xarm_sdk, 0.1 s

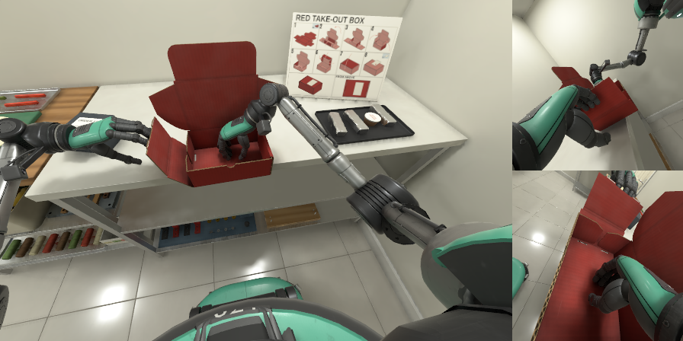R 507 -26 17, -8 2 -100, 26 97 0, 23, tips 15 27 124, 21 66 125, 4 64 124, -12 68 121, -27 70 109. L 489 207 91, 2 -67 -75, -3 75 -67, 62, tips 14 -8 125, 21 -85 125, 4 -86 126, -12 -86 121, -28 -88 109. Base. Head -11 46. Camera 129 -15 431, 60 -13 -79, -18 -98 2
right.set_servo_cartesian([506.6, -25.6, 17.0, 179.9, -5.0, 165.0])
right.set_gripper_position(202)
right.move_thumb(14.9, 27.4, 123.9)
right.move_index(20.9, 66.0, 125.2)
right.move_middle(3.8, 64.4, 124.0)
right.move_ring(-12.4, 67.6, 121.3)
right.move_little(-27.4, 69.7, 109.1)
left.set_servo_cartesian([488.9, 207.2, 91.4, -138.3, -0.6, -177.9])
left.set_gripper_position(552)
left.move_thumb(14.4, -8.5, 124.5)
left.move_index(21.1, -85.0, 125.4)
left.move_middle(3.7, -86.5, 125.7)
left.move_ring(-12.4, -85.8, 121.5)
left.move_little(-27.8, -88.1, 109.2)
base.move(0.0, 0.0, 0.0)
head.move(-10.6, 45.6)

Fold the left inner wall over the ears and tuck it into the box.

right.set_servo_cartesian([506.3, -26.5, 8.2, 180.0, -5.5, 165.0])
right.set_gripper_position(214)
right.move_thumb(15.1, 27.7, 124.3)
right.move_index(21.0, 66.4, 125.4)
right.move_middle(4.5, 66.2, 125.2)
right.move_little(-27.4, 69.9, 109.2)
left.set_servo_cartesian([491.8, 176.8, 101.9, -139.4, -0.8, -177.8])
left.set_gripper_position(553)
left.move_thumb(14.5, -8.5, 124.6)
left.move_index(21.1, -84.7, 125.4)
left.move_middle(3.8, -86.4, 125.6)
left.move_ring(-12.4, -85.3, 121.5)
left.move_little(-27.6, -87.4, 108.8)
base.move(0.0, 0.2, 0.0)
head.move(-10.7, 45.7)
